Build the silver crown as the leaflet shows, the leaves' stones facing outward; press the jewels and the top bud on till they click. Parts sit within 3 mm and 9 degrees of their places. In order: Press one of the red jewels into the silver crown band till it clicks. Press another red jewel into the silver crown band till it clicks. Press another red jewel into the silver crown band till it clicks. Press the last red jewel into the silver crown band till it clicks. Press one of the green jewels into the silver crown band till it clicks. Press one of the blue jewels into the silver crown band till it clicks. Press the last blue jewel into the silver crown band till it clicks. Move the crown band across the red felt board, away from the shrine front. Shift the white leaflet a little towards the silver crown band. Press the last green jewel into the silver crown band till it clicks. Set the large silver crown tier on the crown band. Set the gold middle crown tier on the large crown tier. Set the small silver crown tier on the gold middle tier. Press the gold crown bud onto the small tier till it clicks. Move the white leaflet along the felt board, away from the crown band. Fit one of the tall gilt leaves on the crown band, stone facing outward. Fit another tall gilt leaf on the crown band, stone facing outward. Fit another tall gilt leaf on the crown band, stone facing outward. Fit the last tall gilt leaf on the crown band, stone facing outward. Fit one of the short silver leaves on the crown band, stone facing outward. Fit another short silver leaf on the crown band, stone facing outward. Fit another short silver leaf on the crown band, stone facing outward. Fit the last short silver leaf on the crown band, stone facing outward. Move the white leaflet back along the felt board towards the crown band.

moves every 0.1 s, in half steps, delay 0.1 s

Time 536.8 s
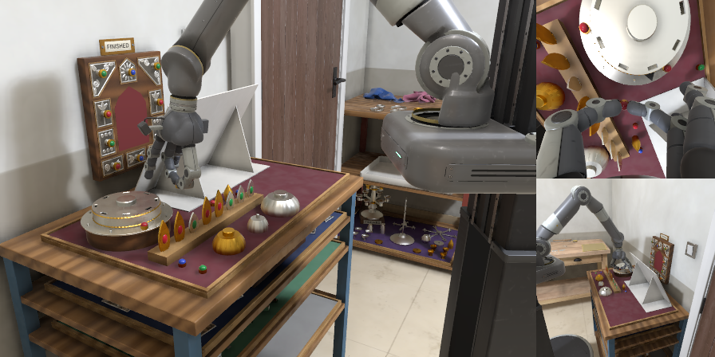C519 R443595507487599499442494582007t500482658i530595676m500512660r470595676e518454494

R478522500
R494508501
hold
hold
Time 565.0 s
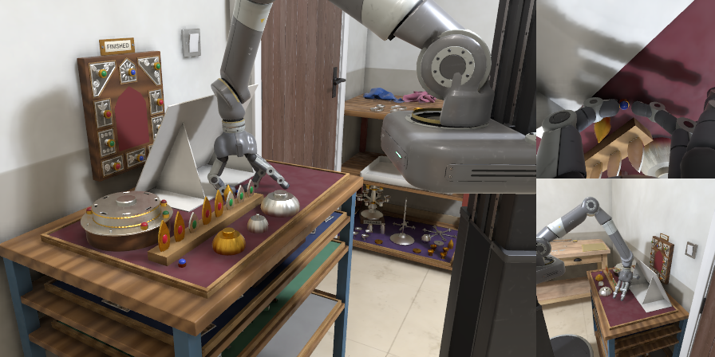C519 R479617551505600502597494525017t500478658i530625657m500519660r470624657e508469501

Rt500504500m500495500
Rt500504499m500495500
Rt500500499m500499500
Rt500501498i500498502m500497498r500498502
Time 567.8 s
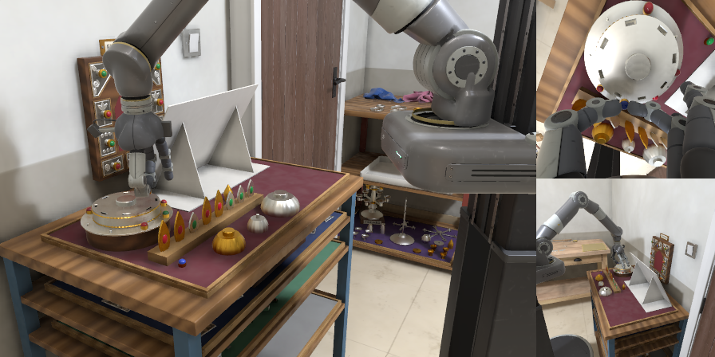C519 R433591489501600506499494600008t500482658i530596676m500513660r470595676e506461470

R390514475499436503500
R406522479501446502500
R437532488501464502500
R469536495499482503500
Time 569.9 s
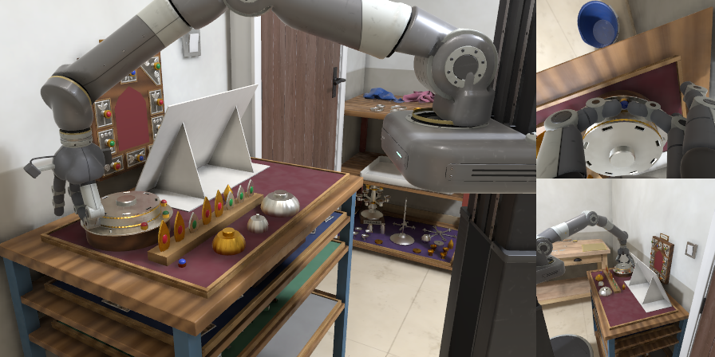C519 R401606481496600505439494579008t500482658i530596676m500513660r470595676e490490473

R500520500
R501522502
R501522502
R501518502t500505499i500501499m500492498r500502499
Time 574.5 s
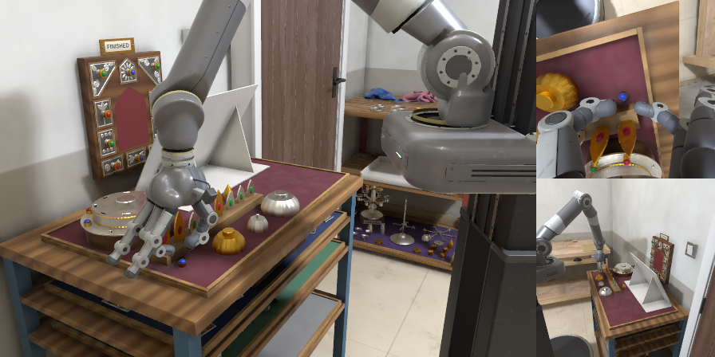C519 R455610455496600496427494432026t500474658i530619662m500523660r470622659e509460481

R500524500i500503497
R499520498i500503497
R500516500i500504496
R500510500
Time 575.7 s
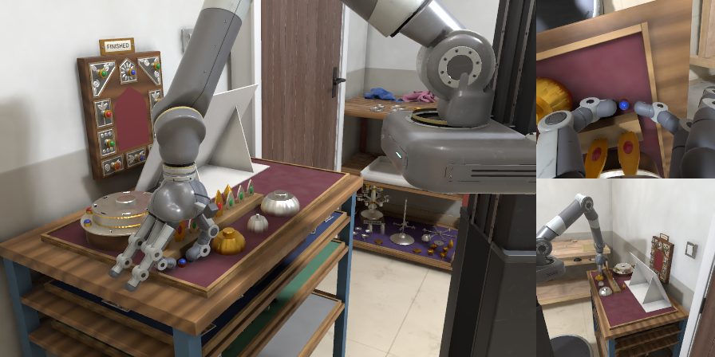C519 R455617455496600496427495432026t500474658i530622659m500523660r470622659e505464480

Rt500505500
Rt500504500m500494500
Rt500503500m500494500
Rt500503500m500494500
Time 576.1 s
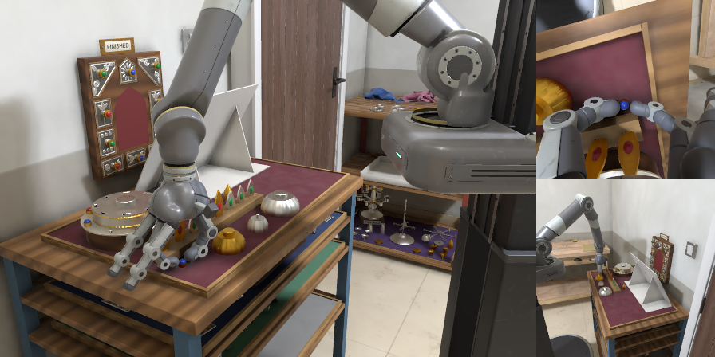C519 R455617455496600496427495432013t500480658i530624657m500516661r470624657e505464480

Rt500504499m500494499
Rt500500499m500499499
Rt500502498i500498502m500496497r500498502
Ri500493506m500495497r500494505
Rt500503498m500494497r500493506
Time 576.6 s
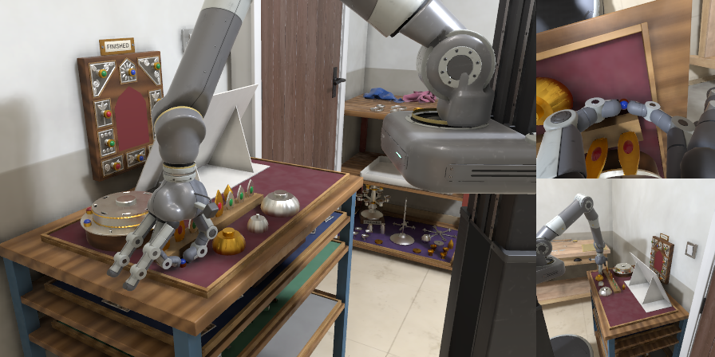C519 R455617455496600496427495432008t500481658i530624657m500512660r470624657e505464480

Rt500504498i500492506r500492506
Ri500492506m500493497r500492506
Rt500505498i500492506m500492496r500492506
Ri500492505m500491496r500492505
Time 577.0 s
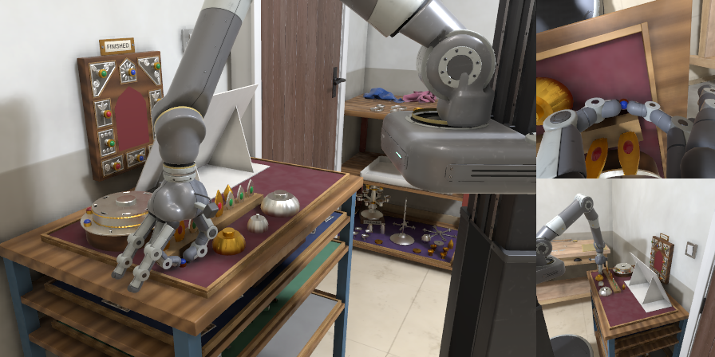C519 R455617455496600496427495432008t500481658i530615665m500512660r470615664e505464480

R500492500t500506497i500492505m500491495r500492505
R500472500i500493504m500490495r500492505
R501446502t500507497i500492505r500492505
R499420503i500493504r500492504
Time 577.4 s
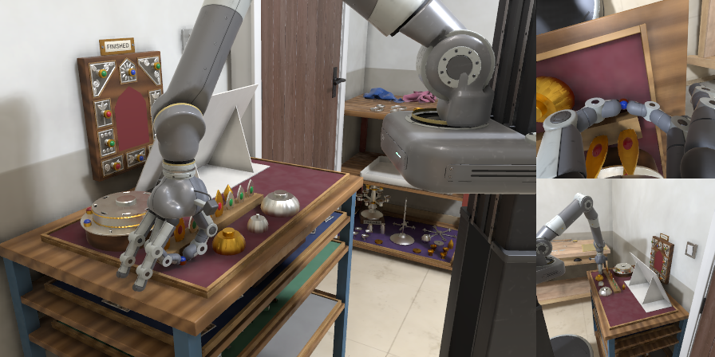C519 R455614455496600496427494432008t500481658i530606671m500512660r470606671e507462480

R485408505500508500500
R463410515500524500500i500497501m500489494r500495502
R435432527499542498500i500497501r500496502
R412466538499558498500e479520501
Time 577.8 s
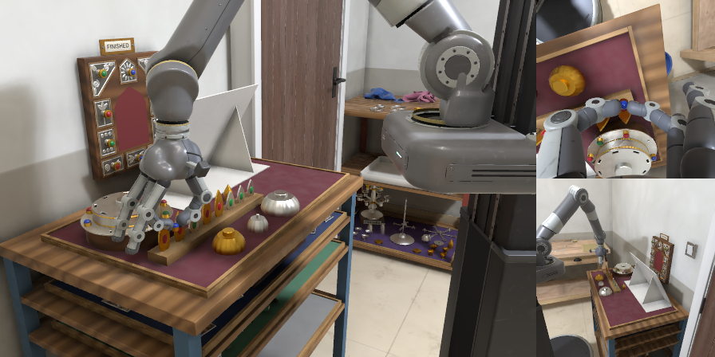C519 R451595457495600497421494439008t500481658i530599675m500512661r470597675e516452481

R396494543500566500500i500497501e457542498
R395506544500566500500
R404512539500562500500
R417522535501554502500
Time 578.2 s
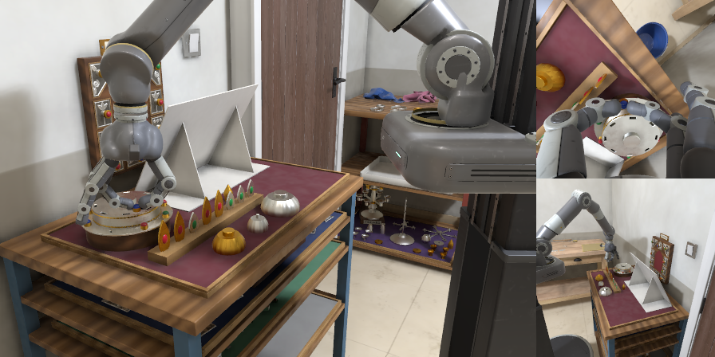C519 R432591465495600499403495476008t500481658i530596676m500512661r470595676e509460481

R441532524502538504500
R468538513502520504500
R489530505
R498514501
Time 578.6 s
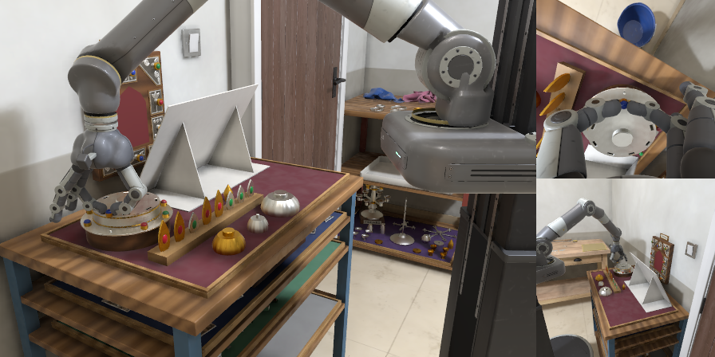C519 R416598472495600501401495513008t500481658i530595676m500512661r470594677e500471479

hold
hold
hold
R500512500500502500500
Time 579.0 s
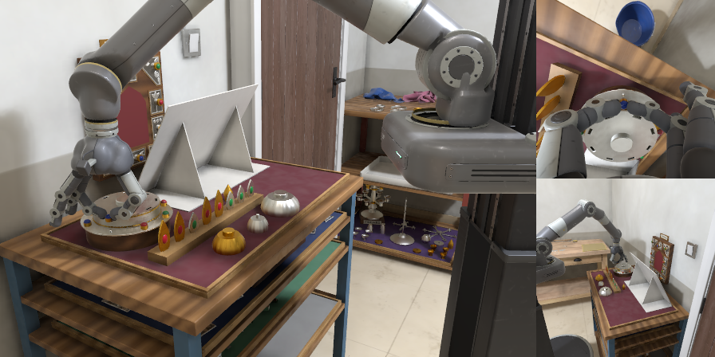C519 R416599472494600501401494513008t500481658i530595676m500512661r470594677e499472479

R500522500
R500524500
R500518500
R500514500
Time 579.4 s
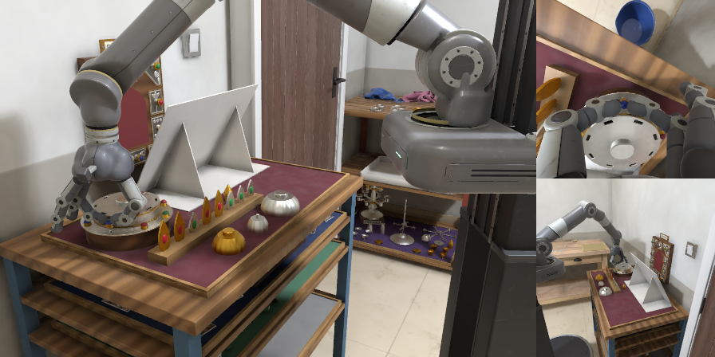C519 R416603472494600501401494513008t500481658i530595676m500512661r470594677e498474478

R500510500
R500508500
R500506500
hold
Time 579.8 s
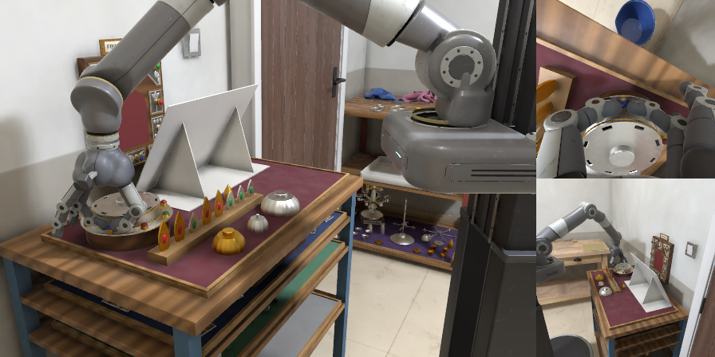C519 R416606472494600501401494513008t500481658i530595676m500512661r470594677e497476478

hold
R500510500
R500516500
R500520500
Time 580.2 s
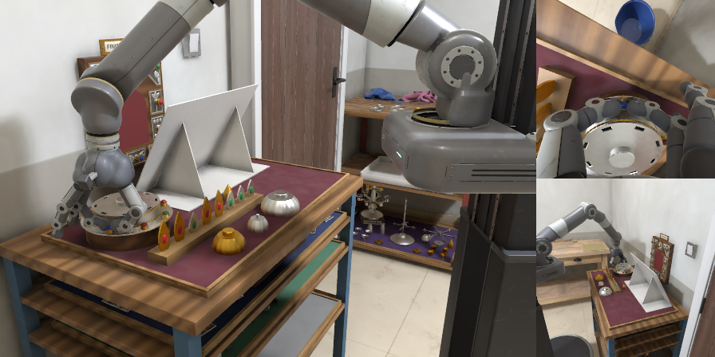C519 R416606472494600501401494513007t500481658i530595676m500512660r470594677e497476478

R500524500
hold
R500518500t500505499i500501500m500492497r500502499
R500506500t500504499i500505498m500494498r500505497
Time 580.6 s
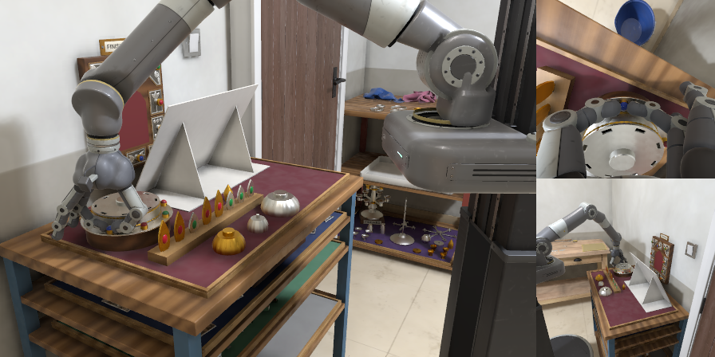C519 R416607472494600501401493513008t500481657i530595676m500512659r470594677e497477478

R500496500i500509496r500509495
R500494500i500510495r500510495
hold
Rt500505498m500493497
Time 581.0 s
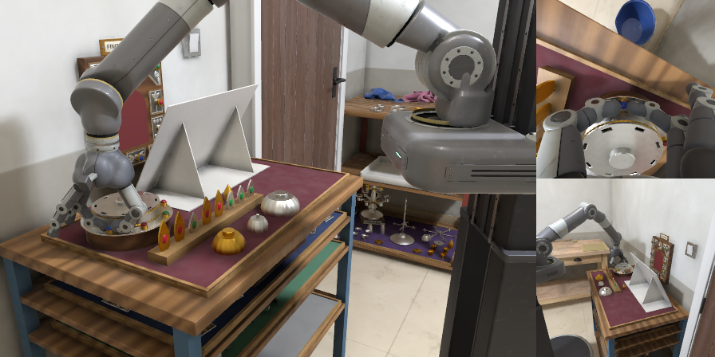C519 R416606472494600501401494513008t500481658i530604672m500512660r470604672e497476478

Ri500499500m500492496r500499500
Ri500498501m500491496r500497501
Rt500506497i500496502m500490495r500496502
R500498500t500507497i500495503m500489494r500495503
Ri500494503r500494503
hold
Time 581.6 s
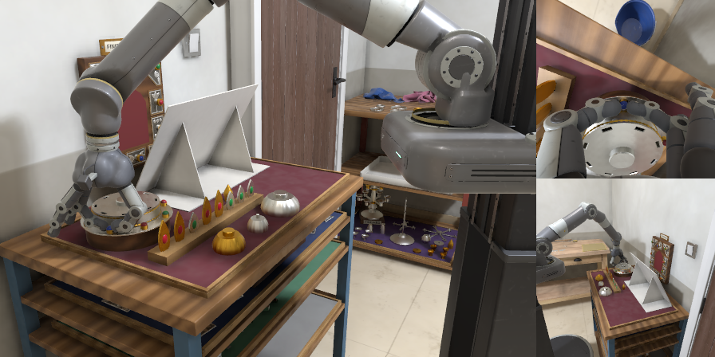C519 R416606472494600501401494513007t500481658i530601673m500512661r470601673e497476478

R500498500i500496502r500496502
hold
Ri500497501r500498501
Rt500504498i500499500m500494497r500499500
R500496500t500500499i500502499m500499500r500501499
Rt500498500m500502500
R500496500t500497500m500503500
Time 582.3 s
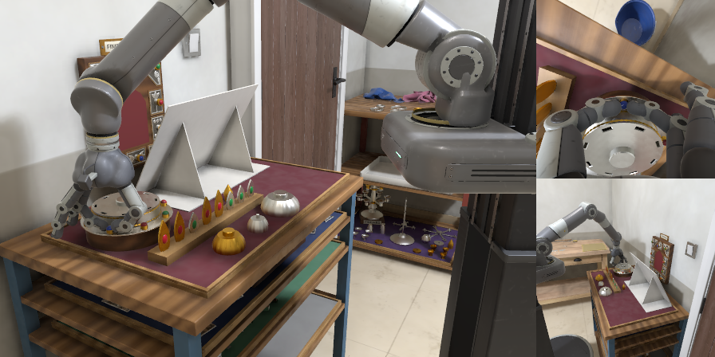C519 R416606472494600501401494513007t500481658i530595676m500512661r470595676e497476478

Rt500496500m500504500
Rt500493500i500508496m500510500r500508496
Ri500516491m500510499r500514492
Rt500497499i500516490m500507499r500521488
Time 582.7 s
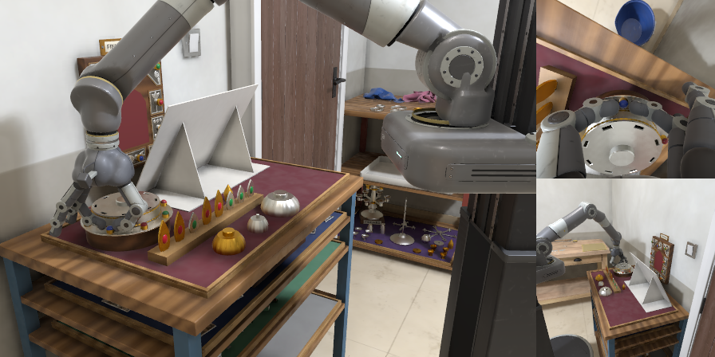C519 R415605472494600501401494513016t500477658i530599674m500517661r470598674e497475478

Ri500515489r500517489
R503502501i500512490r500512491
Ri500509493r500506495
R500500500i500506496r500505496
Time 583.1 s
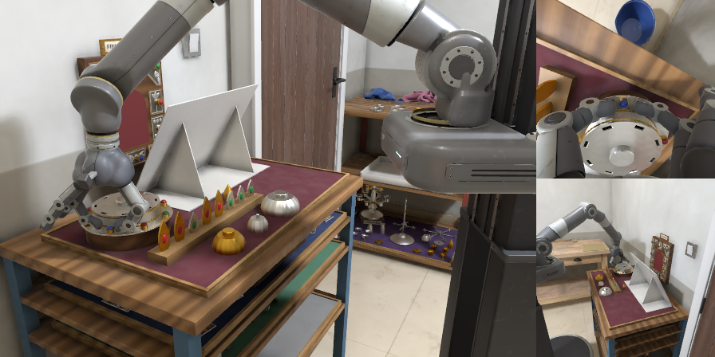C519 R416606472494600501401494513026t500474657i530619662m500523660r470618663e497475478

Rr500505496
Rr500504497
R500496500
R500478500i500502498
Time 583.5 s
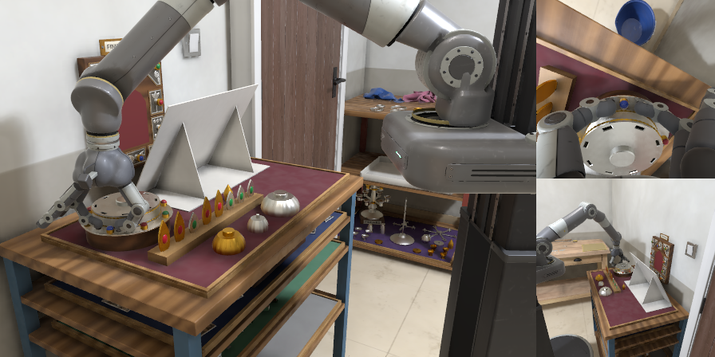C519 R416606472494600501401494513026t500474657i530623658m500524660r470623659e497476478

R500458500
R500454500
R500462500
R500480500
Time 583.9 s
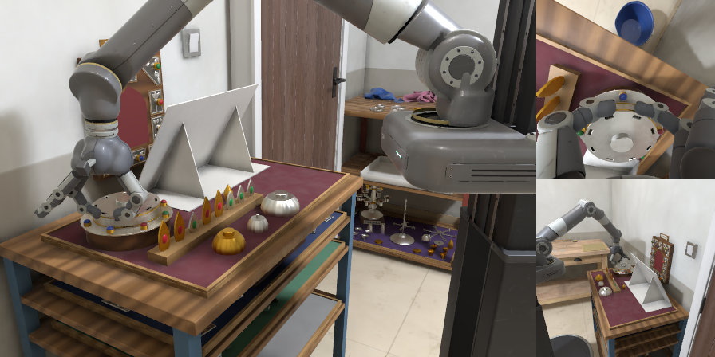C519 R416599472494600501401494513026t500474657i530623659m500524660r470624657e500471478

hold
hold
hold
Rt500492501m500508500
Rt500487505m500517509
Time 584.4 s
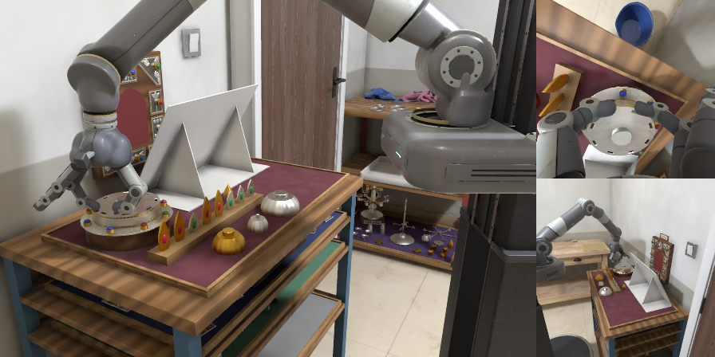C519 R416596472494600501401494513026t500474657i530623659m500524660r470624657e501470478

Rt500483514m500518516
Rt500475517m500524515
Rt500472513m500526509
Rt500470506m500529503
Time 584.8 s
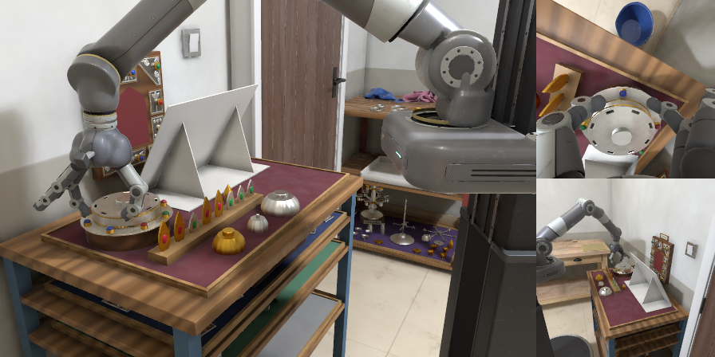C519 R416596472494600501401494513066t500456670i530623659m500545675r470624657e501470478

Rt500469501m500529500
Rt500473501m500528500
hold
R503498505500502500500
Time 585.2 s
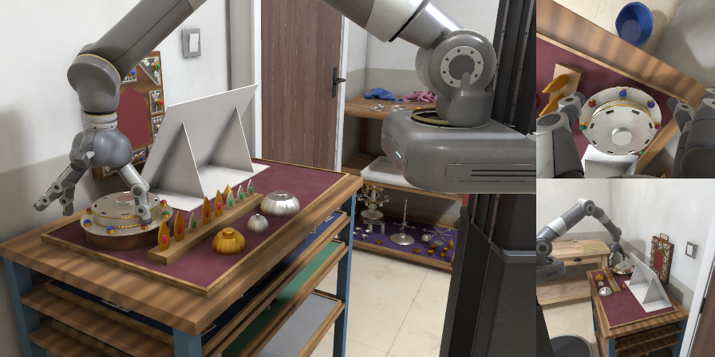C519 R416596472494600501401494513149t500415677i530623659m500587678r470624657e501470478

R504490522499510498500t500494499m500501500
R505482542498520496500
R508474563497530495500
R511472574497538495500
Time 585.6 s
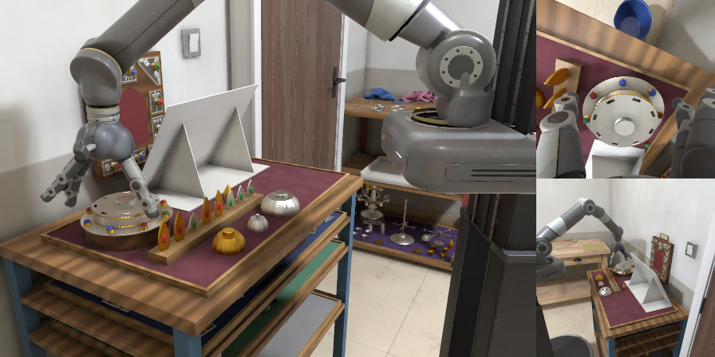C519 R417593478496600501403496524152t500408676i530623659m500591678r470624657e501469480

R510480573497538495500
R510496562497532495500
R506516537498518496500
R502526514502506499500
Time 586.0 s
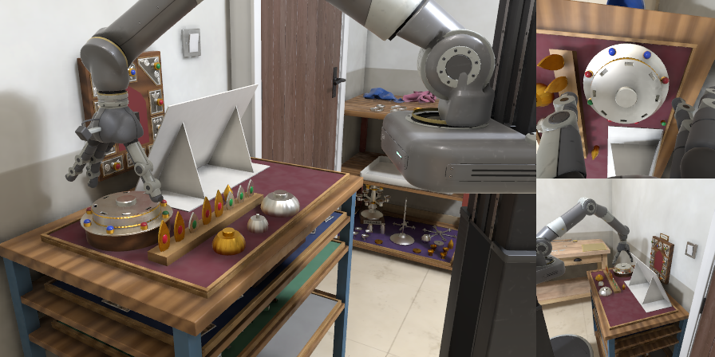C519 R419590493500600500413500549152t500407676i530623659m500591678r470625657e503469485

R501518502
R500506500500500500500
hold
hold
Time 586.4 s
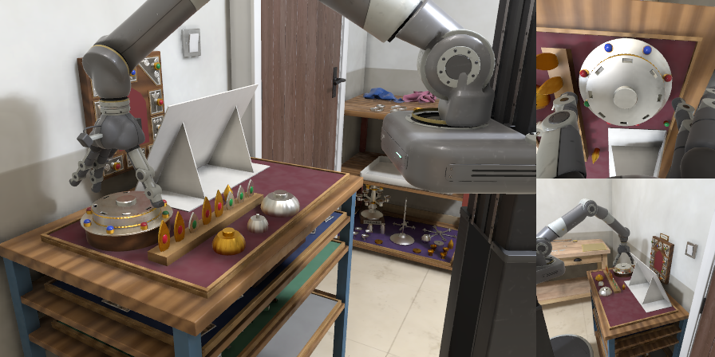C519 R419593494500600500413500550152t500407676i530623659m500591678r470624657e502471486

hold
hold
R499498498
hold
hold
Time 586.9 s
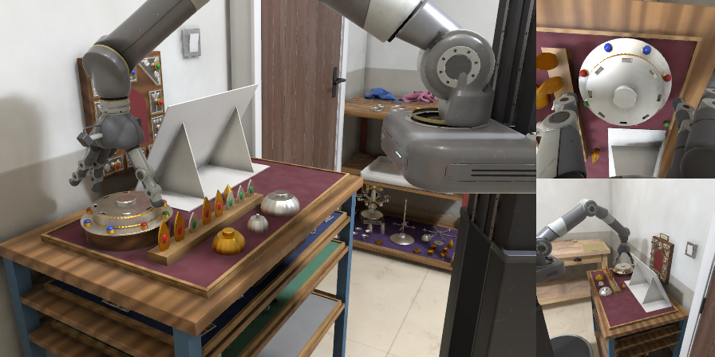C519 R419593494500600500413500550152t500407676i530623659m500591678r470624657e502471486

hold
R500508500
R500518500500502500500
R500524500
R500524500
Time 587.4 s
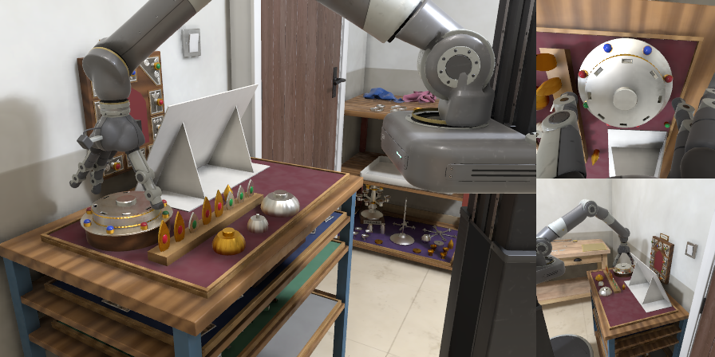C519 R419595494500600500414500550152t500407676i530623659m500591678r470624657e501472486

R502524499
R500520500
R500516500
R501512502
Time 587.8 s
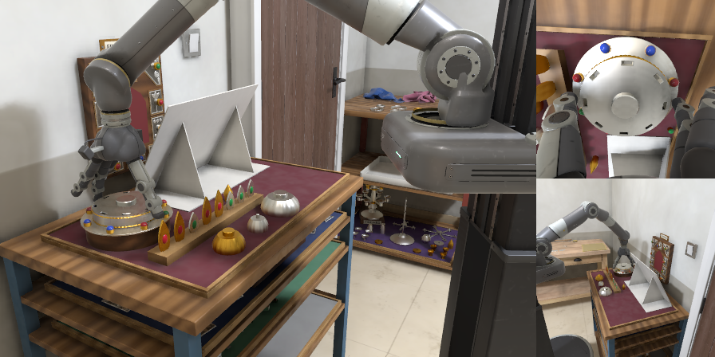C519 R419600494500600500414500551152t500407676i530623659m500591678r470624657e499474486

R503508501
hold
hold
hold
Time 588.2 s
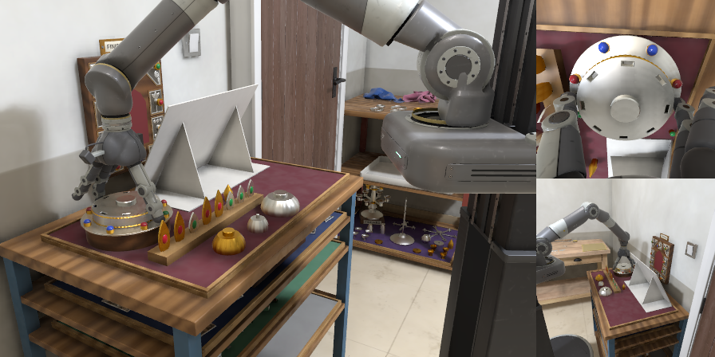C519 R419602494500600500414500551152t500407676i530623659m500591678r470624657e499475486

Rt500506500i500502498m500495500
hold
hold
Rt500503499m500497499
Rt500503499m500496499
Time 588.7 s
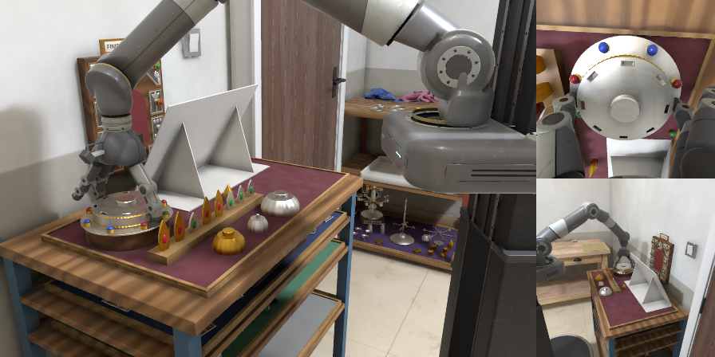C519 R419602494500600500414500551149t500413676i530622659m500585679r470624657e499475486

Rt500503500m500496500
Rt500499500m500495500
Rt500504502i500502498m500491503r500499501
Rt500517504i500499501m500473504r500494505
Rt500529505i500495504m500457503r500493506
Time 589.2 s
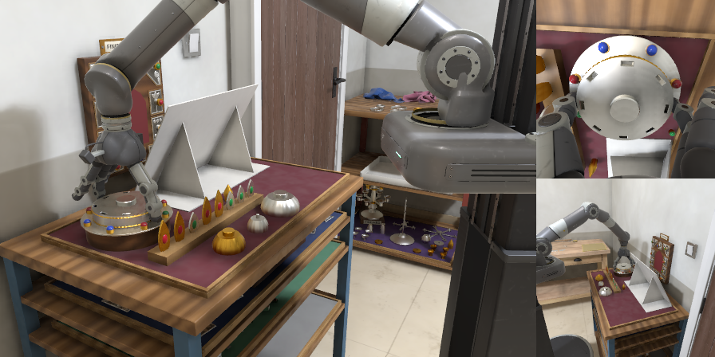C519 R419602494500600500414500551144t500414676i530622660m500581678r470624657e499475486

R500500500t500531505i500492506m500452502r500492506
Rt500531504i500491507m500451501r500492506
Ri500492506r500492506
Ri500492505r500492505
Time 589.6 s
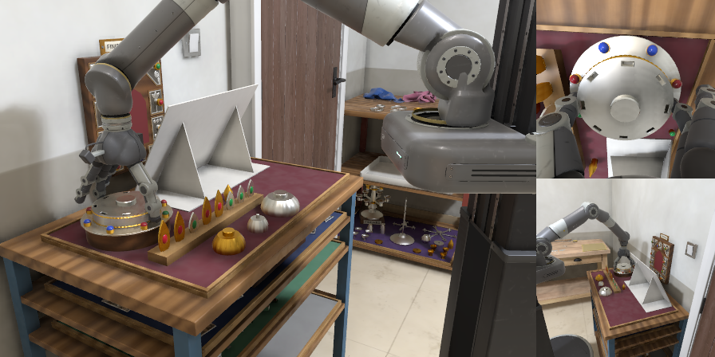C519 R419602494500600500414500550139t500417677i530613666m500580678r470614665e499475486

Ri500495503r500492505
R500488500i500496502r500492505
R500468500i500494503r500492505
R500440500i500494503r500492505e519470502
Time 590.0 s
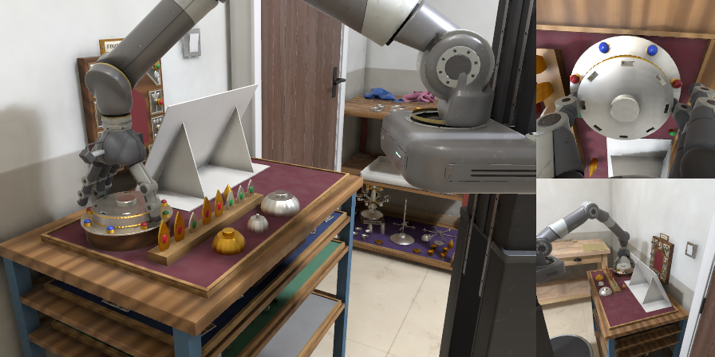C519 R419602494500600500414500551139t500417677i530606671m500580679r470605671e499475486

R501412502501498502500i500494503r500493503e528456502
R512398507500492500500i500494503m500451501
R529406515500484500500
R547428524500474500500i500496502r500498501
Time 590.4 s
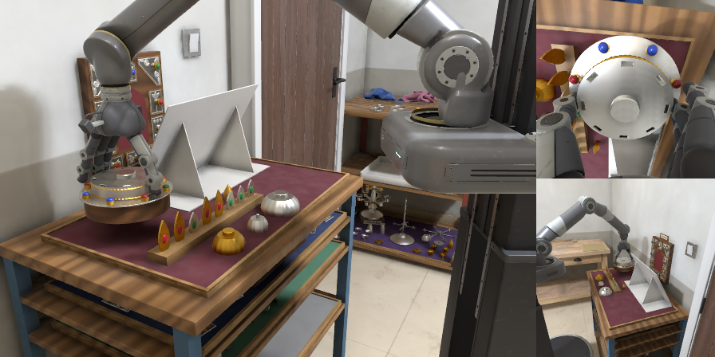C519 R420587495500600500412500548139t500417676i530599674m500579679r470597675e505466486

R563452534499464498500
R570470540499460498500
R573482543499458498500
R575486542499456498500
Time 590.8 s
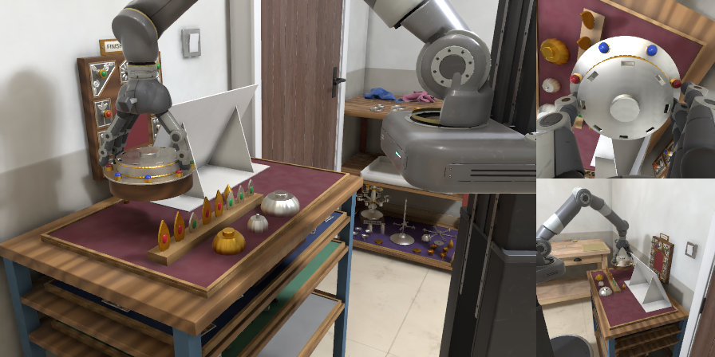C519 R432577502499600500403499524139t500417677i530596676m500579679r470595676e516455491

R575488542502458499500
R575490542502458499500
R576488539499456498500
R575488542499458498500
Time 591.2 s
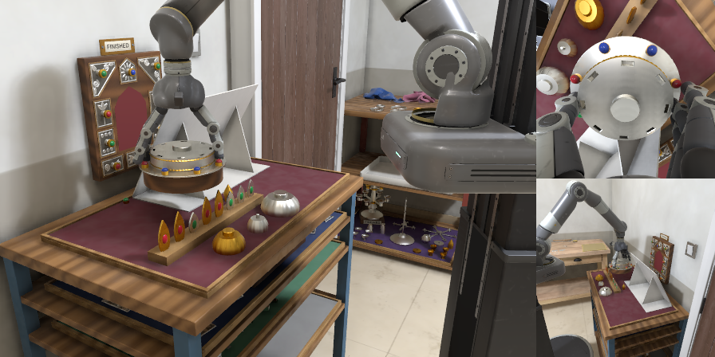C519 R451576512499600500401499485139t500417677i530596676m500580679r470595676e528447496

R575488542499460498500
R575490542499468498500
R573492543500478500500
R573496545502492499500
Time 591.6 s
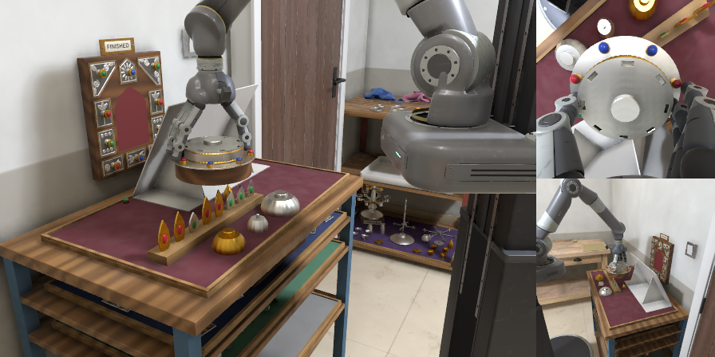C519 R468575522499600500409499458139t500417677i530596676m500580679r470595676e539442500

R571500546501506497500
R569502547499520498500e531492514
R568504550500534500500e528494513
R569506551502542499500e521496508
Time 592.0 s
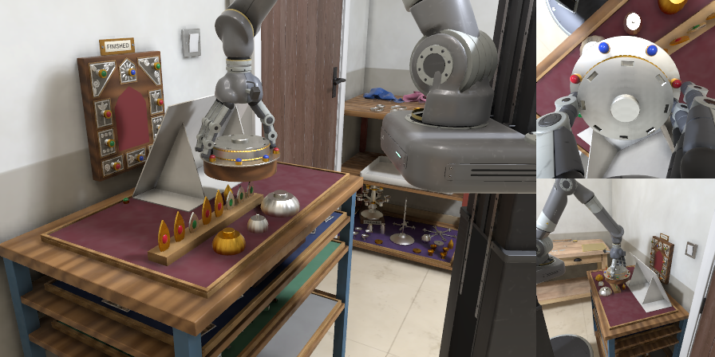C519 R484577532500600500406500465139t500417677i530596676m500580679r470595676e547439503

R568508550502546499500e518498505
R565508549500546500500
R567508552500544500500
R564508556500538500500
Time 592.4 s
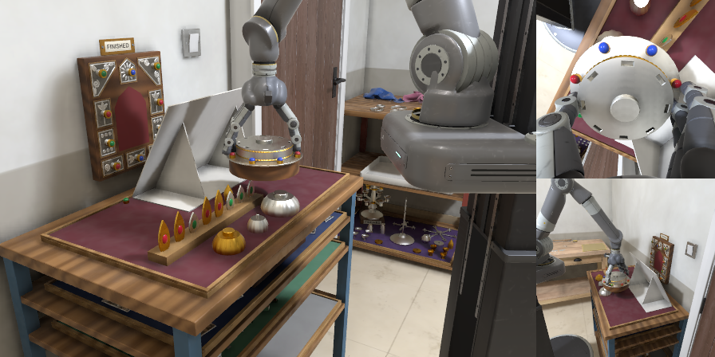C519 R498581544500600500400500500139t500417677i530596676m500580679r470595676e552438505

R560508556501530497500
R557510559501520497500
R552510564
R550510567
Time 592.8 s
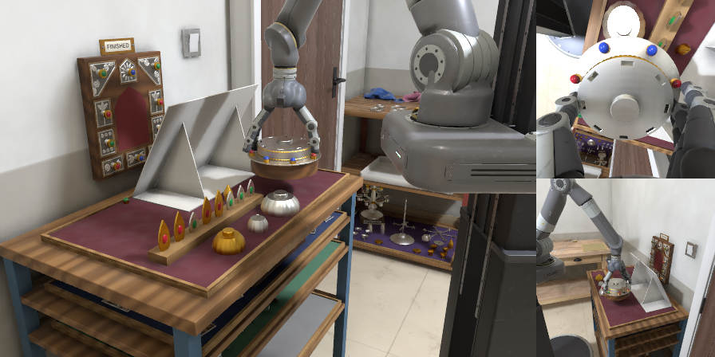C519 R512585557500600500402500520139t500417677i530596676m500580679r470595676e555440510

R546510569501494502500
R545514567500490500500
R543516568502490499500
R538524562502490499500
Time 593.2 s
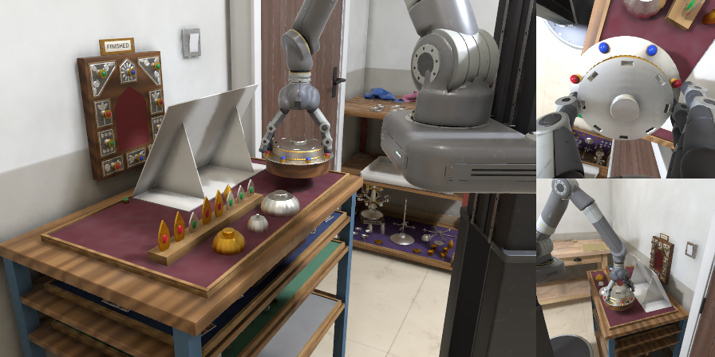C519 R522590573500600499401500515139t500417677i530596676m500580679r470595676e558444520

R530536548502492499500
R520542528
R507540510501498502500
R502526499
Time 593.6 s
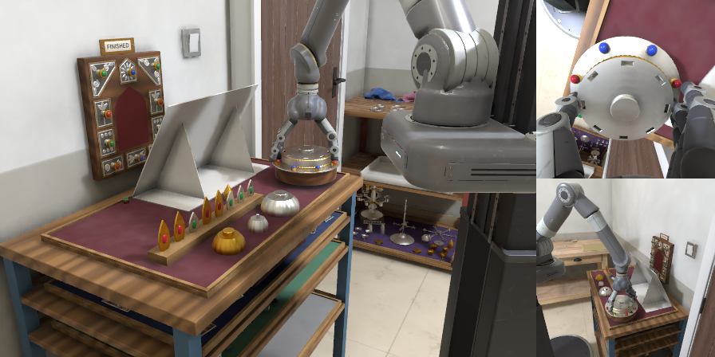C519 R528598582501600500401501511139t500417677i530596676m500580679r470595676e560452530

R501506497
hold
R501504497500500500500
hold
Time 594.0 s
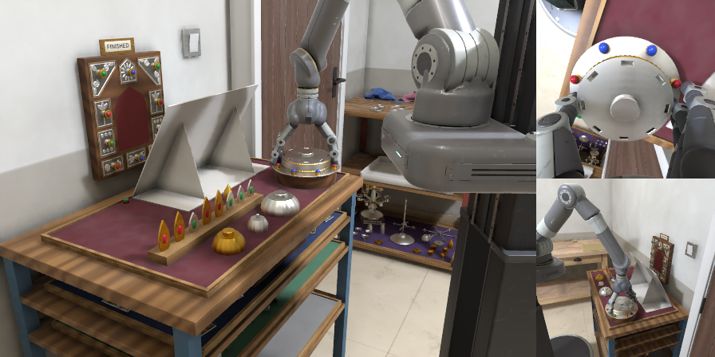C519 R528601583500600500401500510139t500417677i530596676m500580678r470595676e559453532

hold
R500492500500500500500
hold
hold
